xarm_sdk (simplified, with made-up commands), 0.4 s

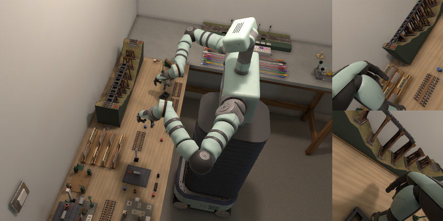R 427 -153 76, 1 0 -100, 92 -38 1, 32, tips 13 9 105, 13 70 105, 5 37 62. L 428 262 232, 0 0 -100, -97 26 0, 39, tips 13 -4 104, 13 -74 105, 5 -36 62. Base. Camera 248 1134 1394, 6 -64 -76, -98 -18 7
right.set_servo_cartesian([426.7, -153.3, 75.7, 179.7, -0.1, 67.4])
right.set_gripper_position(333)
right.move_thumb(12.5, 9.1, 104.7)
right.move_index(13.0, 69.8, 105.4)
right.move_middle(5.3, 36.6, 62.4)
left.set_servo_cartesian([428.0, 261.8, 231.5, -180.0, -0.2, -104.9])
left.set_gripper_position(409)
left.move_thumb(12.7, -3.9, 104.4)
left.move_index(12.9, -74.2, 105.1)
left.move_middle(5.4, -36.3, 62.2)
base.move(0.0, 0.0, 0.0)

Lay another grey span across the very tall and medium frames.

right.set_servo_cartesian([393.9, -149.1, 37.9, 179.9, 0.3, 64.6])
right.set_gripper_position(330)
right.move_thumb(12.3, 9.3, 104.7)
right.move_index(13.0, 69.9, 105.4)
right.move_middle(5.3, 36.1, 62.3)
left.set_servo_cartesian([428.0, 261.9, 231.6, -180.0, -0.2, -104.9])
left.move_thumb(12.7, -3.5, 104.4)
left.move_index(13.0, -74.3, 105.1)
left.move_middle(5.4, -36.3, 62.3)
base.move(-0.1, 0.1, 0.0)
